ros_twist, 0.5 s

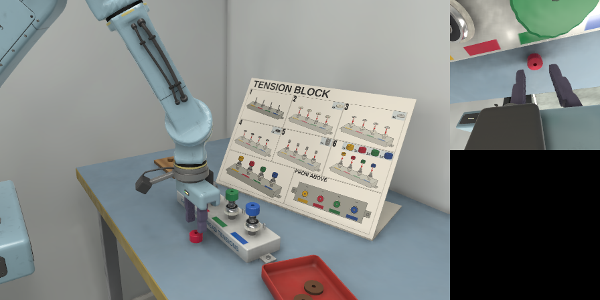R 467 -210 44, -1 0 -100, 0 -100 0, 36. Camera 161 -805 427, 51 79 -34, 84 -54 0

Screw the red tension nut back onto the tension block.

twist: {linear: {x: 0.000, y: -0.001, z: -0.024}, angular: {x: 0.00, y: 0.00, z: 0.00}}
gripper: {position: 0.036}
